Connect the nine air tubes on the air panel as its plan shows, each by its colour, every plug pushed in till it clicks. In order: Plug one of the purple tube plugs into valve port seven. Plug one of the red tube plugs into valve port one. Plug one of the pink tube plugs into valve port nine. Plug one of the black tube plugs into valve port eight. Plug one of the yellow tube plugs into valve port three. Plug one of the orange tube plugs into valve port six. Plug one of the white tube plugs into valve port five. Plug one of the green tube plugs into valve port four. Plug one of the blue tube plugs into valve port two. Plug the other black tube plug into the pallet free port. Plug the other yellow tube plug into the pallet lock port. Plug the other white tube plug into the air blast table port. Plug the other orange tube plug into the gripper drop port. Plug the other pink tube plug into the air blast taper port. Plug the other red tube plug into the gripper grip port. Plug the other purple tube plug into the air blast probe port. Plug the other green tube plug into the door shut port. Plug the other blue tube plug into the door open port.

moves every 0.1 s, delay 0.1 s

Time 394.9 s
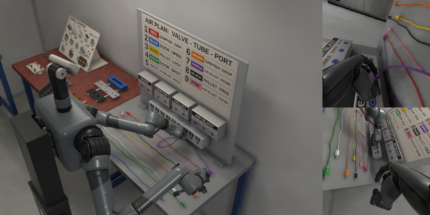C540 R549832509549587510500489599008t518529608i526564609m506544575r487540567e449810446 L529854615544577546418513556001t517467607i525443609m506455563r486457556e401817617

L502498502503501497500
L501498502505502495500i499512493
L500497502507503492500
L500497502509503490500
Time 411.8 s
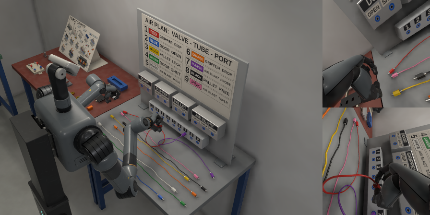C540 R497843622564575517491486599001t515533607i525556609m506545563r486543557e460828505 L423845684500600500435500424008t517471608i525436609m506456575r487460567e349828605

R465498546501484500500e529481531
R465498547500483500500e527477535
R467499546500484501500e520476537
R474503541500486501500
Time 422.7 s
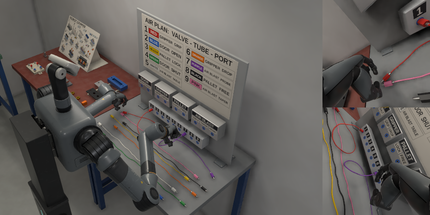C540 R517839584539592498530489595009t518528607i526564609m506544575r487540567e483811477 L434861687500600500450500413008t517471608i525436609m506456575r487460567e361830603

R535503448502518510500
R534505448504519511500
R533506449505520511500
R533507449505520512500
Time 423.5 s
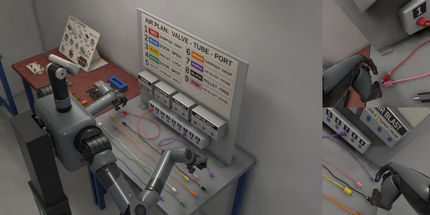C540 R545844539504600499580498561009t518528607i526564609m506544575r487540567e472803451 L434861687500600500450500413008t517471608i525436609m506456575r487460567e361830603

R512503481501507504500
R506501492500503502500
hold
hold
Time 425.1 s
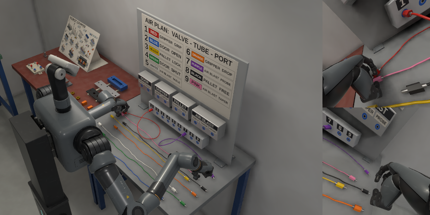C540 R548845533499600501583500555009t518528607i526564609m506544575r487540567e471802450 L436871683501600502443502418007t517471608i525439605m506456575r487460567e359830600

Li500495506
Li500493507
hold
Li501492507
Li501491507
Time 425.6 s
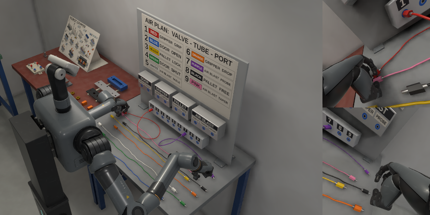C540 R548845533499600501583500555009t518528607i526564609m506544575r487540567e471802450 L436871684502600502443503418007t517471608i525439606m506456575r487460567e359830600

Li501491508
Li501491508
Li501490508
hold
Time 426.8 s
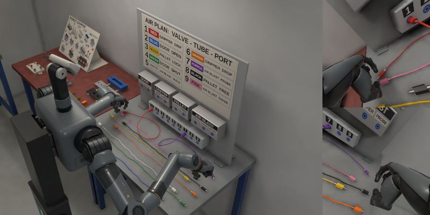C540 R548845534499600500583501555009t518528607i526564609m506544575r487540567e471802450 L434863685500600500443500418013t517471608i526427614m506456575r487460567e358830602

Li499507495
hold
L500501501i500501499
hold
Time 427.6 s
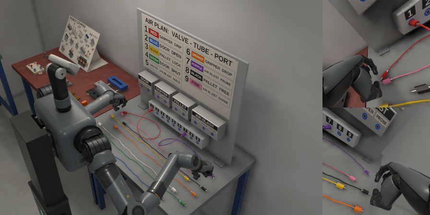C540 R548845534499600500583500555009t518528607i526564609m506544575r487540567e471802450 L434862685500600500443500418007t517471608i525437609m506456575r487460567e358830603

L513518486500499500500t500500499i500501500m500500499r500499500
L510519488t501496499i500504499m500500498r500500499
L506516493501499500500t499501501i500498501m500500501r500500501
L503515497
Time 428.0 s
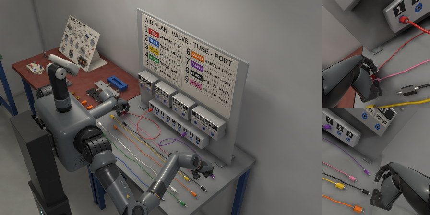C540 R548845534499600500583501555009t518528607i526564609m506544575r487540567e471802450 L438869680500600500444500417002t518468606i525441608m506456573r487460566e360831599

L501513499i500497501
L500510500
L500506500
L500503500
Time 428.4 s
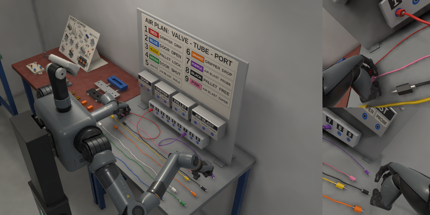C540 R548845534499600500583500555009t518528607i526564609m506544575r487540567e471802450 L439874680500600501444500417005t517469607i525438608m506456575r487460566e360831598

R500500500
Lt501501501i500499501
hold
Lt501504501i501496501
L499500500t500505501i500495501
L499498500500500500500t500505502i500495501
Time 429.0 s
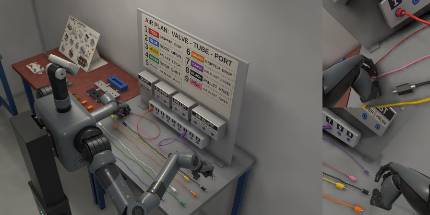C540 R548845534499600500583500555009t518528607i526564609m506544575r487540567e471802450 L439874680500600501444501417007t518470607i525437608m506456575r487460566e360831598

Lt500504501i500496501
Lt500501500i500499500
L499499501t500499500i500501500
L497499503
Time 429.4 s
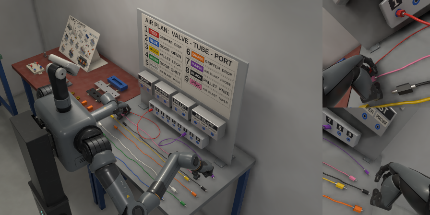C540 R548845534499600500583501555009t518528607i526564609m506544575r487540567e471802450 L438873680500600501444501417013t518474608i526433609m506456575r487460566e360831598

L494500506t500499500
L492501509
L493502507
L497503504499500500500
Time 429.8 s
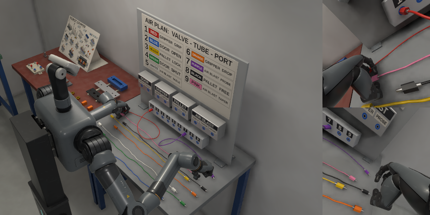C540 R548845534499600500583500555009t518528607i526564609m506544575r487540567e471802450 L436873682500600501444501417011t518473608i526434609m506456575r487460566e359831599

L499503501
hold
Lt499500500
hold
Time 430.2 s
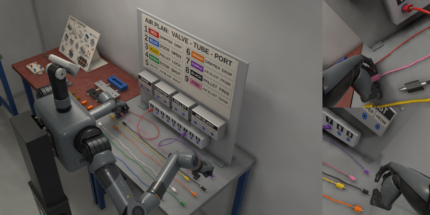C540 R548845534499600500583500555009t518528607i526564609m506544575r487540567e471802450 L436874683500600500444500417011t518473608i526434609m506456575r487460566e359830600

Lt500498500i500503500
Lt500496500i500505500
hold
Li500505500
Lt500498500i500505500
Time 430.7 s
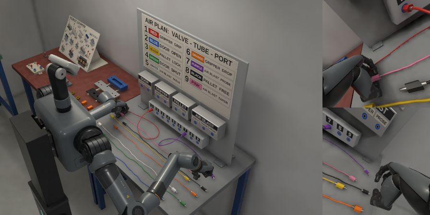C540 R548845534499600500583500555009t518528607i526564609m506544575r487540567e471802450 L436874683500600500444500417006t517470607i525439609m506456575r487460566e359831600

Lt500503500i500500501
Lt500500499i500501499m500500499r500500499
Lt501497499i500502498m500500497r500500497
hold
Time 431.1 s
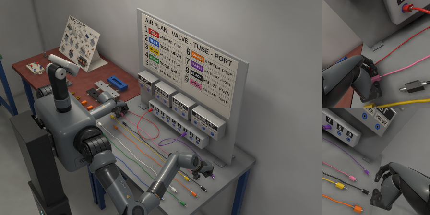C540 R548845534499600500583500555009t518528607i526564609m506544575r487540567e471802450 L436874683500600500444500417005t517471607i525441609m506456575r487460566e359831600

L499502500501500501500t501496499i500504499m500500497r500500497
L500501500502500502500t500496499m500500497r500500497
L500501499507500506500m500500497r500500497
L501501498513499511500i500504499m500500497r500500497
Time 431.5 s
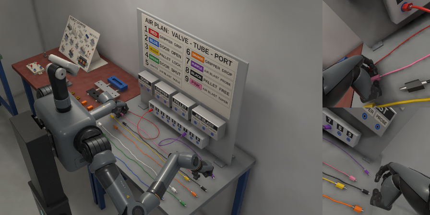C540 R548845534499600500583500555009t518528607i526564609m506544575r487540567e471802450 L435874683499600502444501417003t518469607i525442608m506456570r487460562e359831600

L501502498517499515500m500500497r500500497e501501497
L501502498519500517500e499500502
L501503498520500517500m500500497r500499498
L501504498521499517500
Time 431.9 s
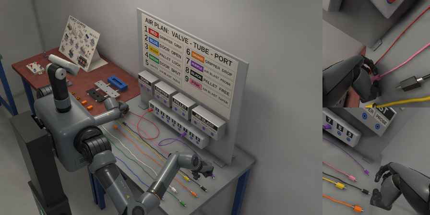C540 R548845534499600500583500555009t518528607i526564609m506544575r487540567e471802450 L435873684479595525444509418003t517469607i525443608m506456567r487460559e359831599

L501505498520499517500
L500505499519500517500t502496500m500499498r500499499
L500506500516500514500
L499506500511500510500
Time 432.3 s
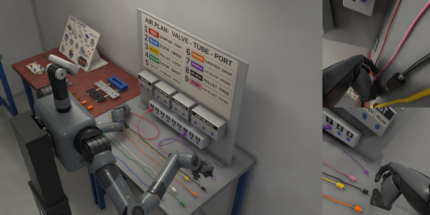C540 R548845533499600500583500555009t518528607i526564609m506544575r487540567e471802450 L435872684457575550442520421002t516468606i525443607m506456564r487458557e362831599

L498506501505500505500
hold
hold
L498503502t502494498i500504499m500500501
L499498501498500501500t502490496i499508497r500500501
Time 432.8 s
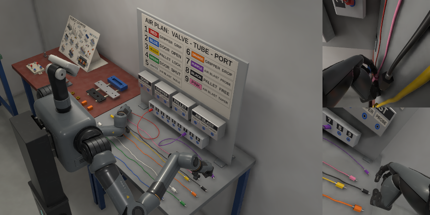C540 R548845533499600500583500555009t518528607i526564609m506544575r487540567e471802450 L435872684451566558440523424002t516468607i525443607m506455563r487458557e364831600

L501490499497502501500t503487494i499511495
L506482494496504501500t502489495i499510495r500499500
L515476483496509501500t503488495i499511495e495500498
L523473473496514500500i499511494m500500499
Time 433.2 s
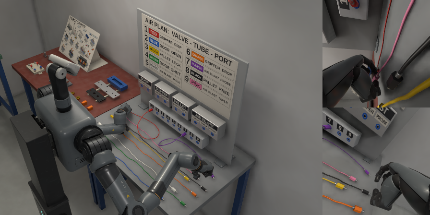C540 R548845534499600500583501555009t518528607i526564609m506544575r487540567e471802450 L436868683452568556437519424001t516467607i525443609m506455564r487458557e363831600

L530474465496519500500t504487494i499512493
L535476461497522499500t504486493
L537477458497523499500
L538477457497524499500
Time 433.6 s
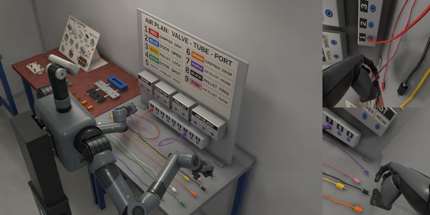C540 R548845534499600500583501555009t518528607i526564609m506544575r487540567e471802450 L451856667471571564417515447001t515467607i525444609m506455563r486457557e360831597

L538478458497524498500e500499506
L537479459497523498500
L539482459498523499500
L541486458498522499500
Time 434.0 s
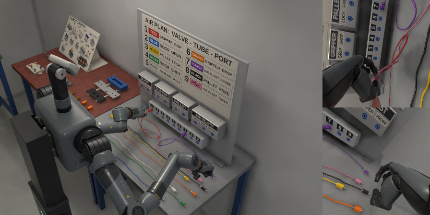C540 R548845534499600500583500555009t518528607i526564609m506544575r487540567e471802450 L466848651493574567404515474001t515467607i525444609m506455563r486457557e361831599

L542491458498519499500
L542495458499517500500
L543497457500517500500
L543498456499517500500e529493519
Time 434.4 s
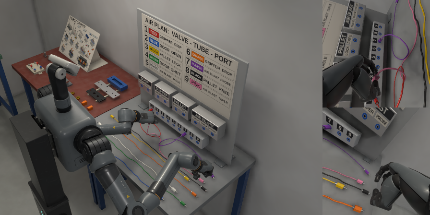C540 R548845534499600500583500555009t518528607i526564609m506544575r487540567e471802450 L485843632513575565401514503001t515467607i525444609m506455563r486457557e370831601

L544498457499517500500e532490523
L543499459500517500500e535487524
Re501498498 L543499458499517499500e537484522
L542499459499516499500t506486494i499513492e539481520
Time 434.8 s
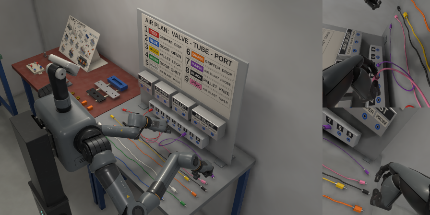C540 R548845534499600500583500555009t518528607i526564609m506544575r487540567e472802450 L507842611531575559406514531001t515467607i525444609m506455563r486457557e388825611

L543499459499516500500e542475519
L542500462499516500500e544469520
L537504471499514500500e538473511
L532509482499511500500e528483499
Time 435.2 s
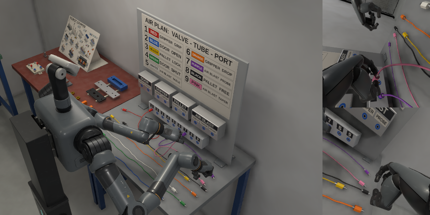C540 R548845534499600500583500555009t518528607i526564609m506544575r487540567e472801450 L524842595542575551414514550001t516467607i525443609m506455563r486457557e403816617

L526515494499507500500e520490492
L521519504e513494492
L516520509499501499500
L512518510
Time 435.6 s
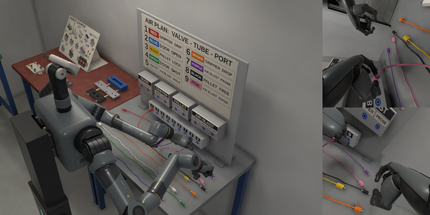C540 R548845534499600500583500555009t518528607i526564609m506544575r487540567e472801450 L537848590547575546420514559001t516467607i525443609m506455563r486457557e413811615

L507514509
L504508505
L502504503
hold
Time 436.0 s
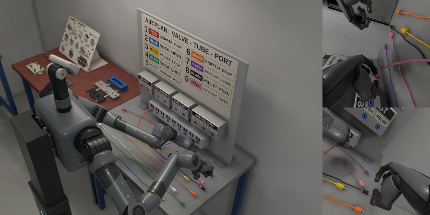C540 R548845534499600500583501555009t518528607i526564609m506544575r487540567e472801450 L540854593547575545420515559001t516467607i525443609m506455563r486457557e415811612

hold
hold
L503499503501500500500
L507497506502499499500
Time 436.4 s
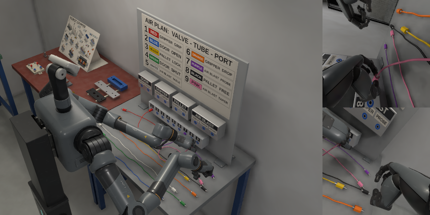C540 R548845534499600500583501555009t518528607i526564609m506544575r487540567e472801450 L541855594548575545421515559001t516467607i525443609m506455563r486457557e415811612

L510497507502499498500
L510498507502499498500
L507498506502499499500
L505498505502500499500
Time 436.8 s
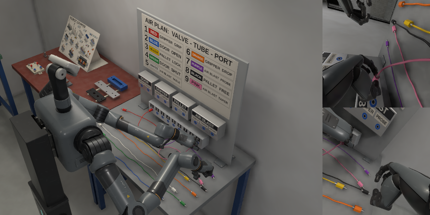C540 R548845534499600500583501555009t518528607i526564609m506544575r487540567e472801450 L544854597548573548420515558001t516467607i525443609m506455563r486457557e418809610

L503498503503501497500
L501497502504502495500
L501497502506502493500
L501498502509503491500
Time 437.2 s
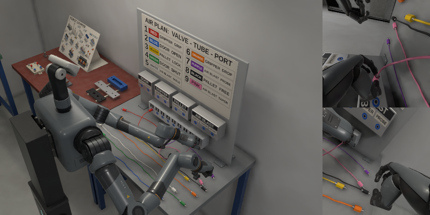C540 R548845534499600500583500555009t518528607i526564609m506544575r487540567e472801450 L546853598552569551421515560002t517467608i525443609m506455563r486457557e418809609

L502499503508502492500
L502500504504501495500
L502500504502501498500
hold
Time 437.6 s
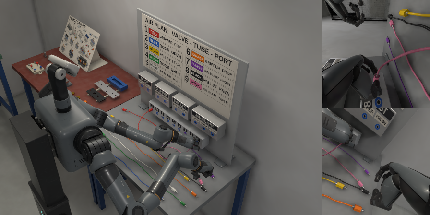C540 R548845533499600500583500555009t518528607i526564609m506544575r487540567e472801450 L546852598560558555425517564002t519468608i525443609m506455563r486457557e415813605

hold
L502498504501500498500t503481490i499516489
L502498505503500497500t503480489i499517488
L503499506503500497500e501499500
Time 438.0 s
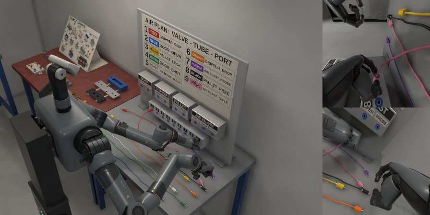C540 R548845534499600500583500555009t518528607i526564609m506544575r487540567e472801450 L546852598562556556426518565002t519468608i525443609m506455563r486457557e414814604

L504499508502500498500i499518488e503496503
L505499510e504495504
L506501511e505495504
L505502510e504496503
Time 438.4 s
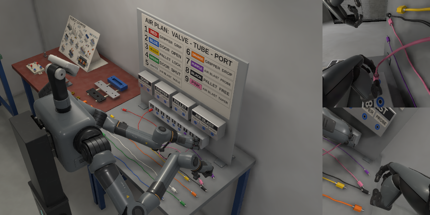C540 R548845533499600500583500555009t518528607i526564609m506544575r487540567e472801450 L547851598563553557426518565002t519468607i525443609m506455563r486457557e415813605

L504501509
hold
Lt504482492
hold
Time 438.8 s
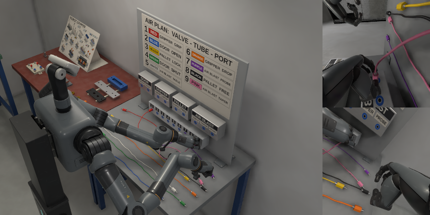C540 R548845534499600500583500555009t518528607i526564609m506544575r487540567e472801450 L548851599563553557427518565000t517466605i525444608m506455563r486457557e416812606

hold
hold
hold
L501501505
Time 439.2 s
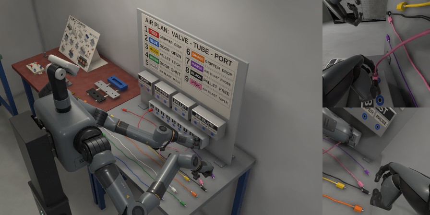C540 R548845534499600500583500555009t518528607i526564609m506544575r487540567e472801450 L547851599563553557427518565000t516466606i525444608m506455563r486457557e416812606

L501501504
L501501503
hold
hold
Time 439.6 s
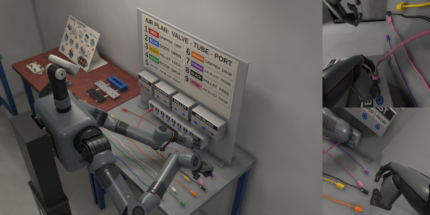C540 R548845534499600500583500555009t518528607i526564609m506544575r487540567e472801450 L547851600563553557426518565000t516466606i525444608m506455563r486457557e415813606

L501500504
L502500504
L503501504
L504501504
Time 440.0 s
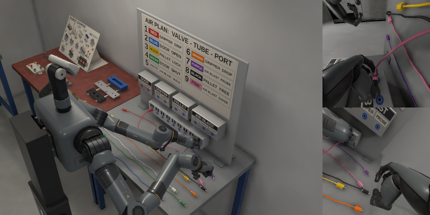C540 R548845534499600500583500555009t518528607i526564609m506544575r487540567e472801450 L547851600563553557426518565000t516466606i525444608m506455563r486457557e415813606

hold
L504500506
L504501507
L504501507
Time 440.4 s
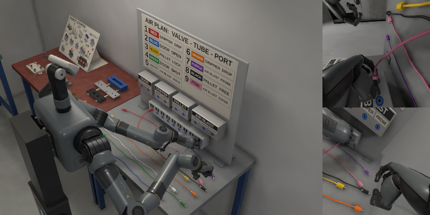C540 R548845533499600500583500555009t518528607i526564609m506544575r487540567e472801450 L548851599563553557427518565000t516466606i525444607m506455563r486457557e416812605

L505501508
hold
hold
hold
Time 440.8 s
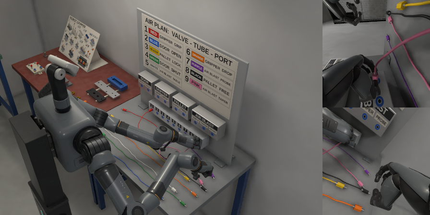C540 R548845533499600500583500555009t518528607i526564609m506544575r487540567e472801450 L548851599563553557427518566000t516466605i525444607m506455563r486457557e416812605

hold
hold
hold
L503501506t503490496i499510495
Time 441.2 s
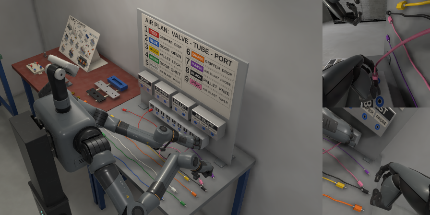C540 R548845533499600500583500555009t518528607i526564609m506544575r487540567e472801450 L548851599563553557427518566000t516466605i525445607m506455563r486457557e416812605

L502501505t500499500i500501500
L501501504t500501500i500499500
Lt500501500i500499500
L497500499t500501500i500499500
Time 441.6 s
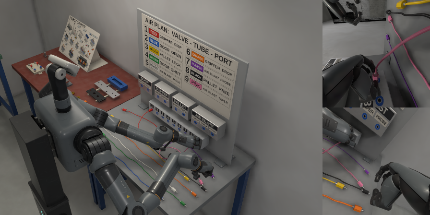C540 R548845534499600500583501556009t518528607i526564609m506544575r487540567e472801450 L548852600563553557426518565003t515468606i525443608m506455563r486457557e416812605

L493499494t500502500i500498500
L490499491t500503500i500497499
L489500490t501503499
R500500500 L489501491t501501500i500497500m500500502r500501501
